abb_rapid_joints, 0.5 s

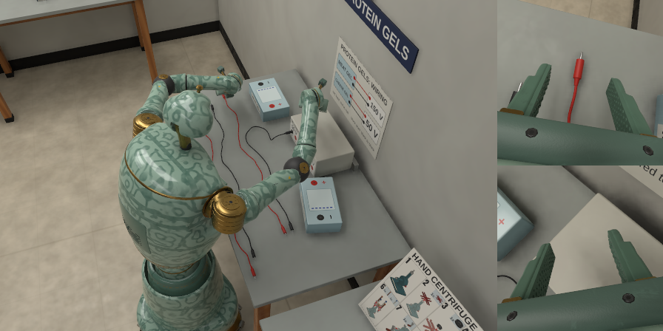R joints 94 1 -51 53 76 -86 -148, 755 9 194, 54 36 -76, 55 -83 0, 60. L joints 90 52 -84 87 80 -117 -37, 620 458 63, 24 62 -75, 93 -36 -1, 62. Torso joints 204. Base. Camera -352 -916 1495, 41 50 -76, 77 -64 -1
T_ROB_R: MoveAbsJ [93.6,1.2,-50.6,53.0,75.5,-85.9,-148.0], vmax, fine, tool0;
T_ROB_R: g_MoveTo 59.6;
T_ROB_L: MoveAbsJ [90.3,52.0,-83.8,87.3,80.3,-117.0,-36.9], vmax, fine, tool0;
T_ROB_L: g_MoveTo 61.9;
Set_torso [204.3];
Set_base [0.0,0.0,0.0];

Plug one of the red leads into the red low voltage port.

T_ROB_R: MoveAbsJ [93.6,1.3,-50.6,53.0,75.6,-85.9,-148.0], vmax, fine, tool0;
T_ROB_L: MoveAbsJ [87.9,51.3,-83.8,82.7,75.5,-110.6,-41.4], vmax, fine, tool0;
T_ROB_L: g_MoveTo 32.6;
Set_base [0.1,0.1,0.0];
